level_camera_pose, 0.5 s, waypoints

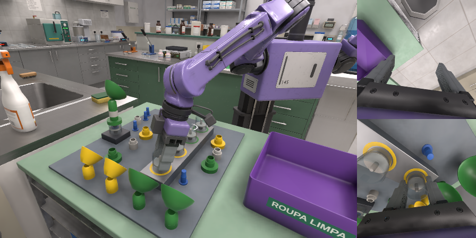R -32 306 389, -24 97 -8, 31 0 -95, 44. L 592 89 515, 0 100 0, 98 0 20, 94. Base. Camera 371, 2 44 90, 100 -4 0
R492576347476597492531500405044 L648522379500600500598500520094 B500500500

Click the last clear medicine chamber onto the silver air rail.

R492576348476597492531500405056
